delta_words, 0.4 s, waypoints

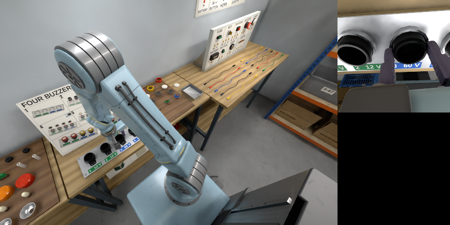R -279 629 332, 1 100 0, 65 0 76, 46. Base. Camera 1466, 0 77 64, 100 0 0

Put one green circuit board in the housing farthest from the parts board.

R right 0 tipaway 0 close 6
